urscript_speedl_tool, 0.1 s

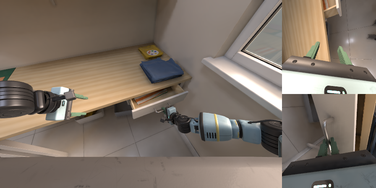R 166 618 343, -30 59 75, -22 -80 55, 12. L -260 365 223, 24 86 45, -1 46 -89, 60. Base. Head 0 52. Camera 1303, 0 78 62, 100 0 0

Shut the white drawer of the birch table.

speedl(in_tool([0.001, 0.064, 0.089, 0.00, 0.00, 0.00]), a=5) # right
rq_move(241) # right
speedl(in_tool([0.000, 0.000, 0.000, 0.00, 0.00, 0.00]), a=5) # left
rq_move(116) # left
set_base([0.000, 0.000, 0.00])
set_head([0.00, 0.00])
